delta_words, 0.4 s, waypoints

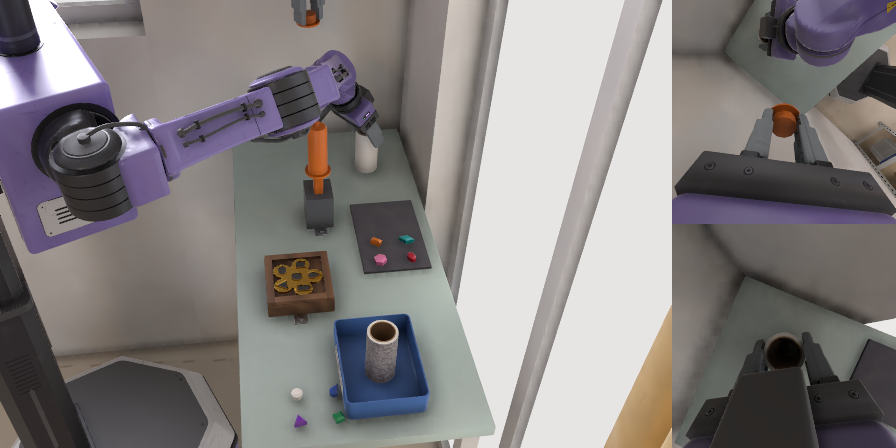R 75 893 1297, 38 87 33, 65 0 -76, 48. L -50 642 1341, 0 100 0, -78 0 -63, 31. Base. Camera 980, 0 66 75, 100 -1 0

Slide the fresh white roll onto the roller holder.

R right 1 up 14 tipaway 0 close 3 L right 0 close 31 B500500500
